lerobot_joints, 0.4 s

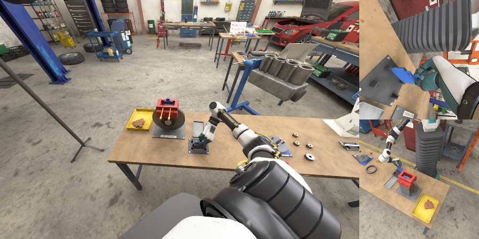R joints 9 52 78 97 -107 -156, 347 -422 106, 38 44 -82, -78 63 -2, 0, tips 15 39 124, 24 54 125, 6 54 125, -9 40 58, -21 40 53. Torso joints 403. Base. Head -35 44. Camera 63 -54 748, 57 -41 -71, -58 -81 0
{"j1.pos": 9.4, "j2.pos": 51.8, "j3.pos": 77.5, "j4.pos": 96.7, "j5.pos": -107.4, "j6.pos": -155.7, "grip.pos": 0, "thumb_x.pos": 15.2, "thumb_y.pos": 38.6, "thumb_z.pos": 124.3, "index_x.pos": 24.1, "index_y.pos": 53.8, "index_z.pos": 125.4, "middle_x.pos": 6.0, "middle_y.pos": 54.0, "middle_z.pos": 125.4, "ring_x.pos": -9.4, "ring_y.pos": 40.3, "ring_z.pos": 57.9, "little_x.pos": -21.2, "little_y.pos": 40.1, "little_z.pos": 52.6, "t1.pos": 402.8, "forward.pos": 0.0, "left.pos": 0.0, "turn_left.pos": 0.0, "pan.pos": -35.4, "tilt.pos": 44.3}

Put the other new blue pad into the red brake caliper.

{"j1.pos": 7.0, "j2.pos": 61.7, "j3.pos": 86.3, "j4.pos": 108.9, "j5.pos": -104.5, "j6.pos": -147.5, "grip.pos": 0, "thumb_x.pos": 17.0, "thumb_y.pos": 51.6, "thumb_z.pos": 119.6, "index_x.pos": 21.8, "index_y.pos": 46.3, "index_z.pos": 123.0, "middle_x.pos": 6.0, "middle_y.pos": 47.0, "middle_z.pos": 121.4, "ring_x.pos": -9.9, "ring_y.pos": 40.8, "ring_z.pos": 57.3, "little_x.pos": -21.0, "little_y.pos": 40.6, "little_z.pos": 52.1, "t1.pos": 402.9, "forward.pos": -0.1, "left.pos": -0.2, "turn_left.pos": 0.0, "pan.pos": -35.4, "tilt.pos": 44.3}
